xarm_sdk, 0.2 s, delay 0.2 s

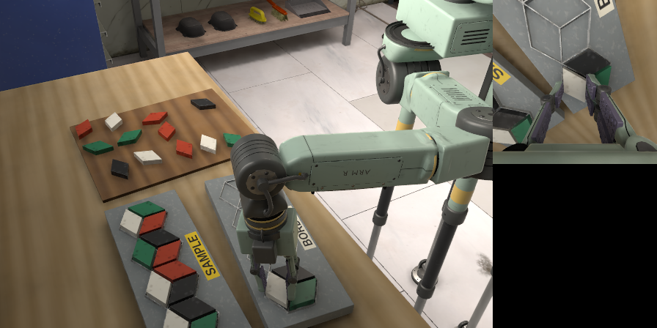R 626 365 57, -13 6 -99, -91 40 14, 37. Camera 785 835 712, -17 -76 -63, -97 23 0
arm.set_servo_cartesian([626.0, 364.9, 57.5, 171.9, 0.1, -113.6])
arm.set_gripper_position(261)

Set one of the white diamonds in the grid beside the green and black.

arm.set_servo_cartesian([625.9, 364.9, 57.1, 171.9, 0.1, -113.6])
arm.set_gripper_position(355)
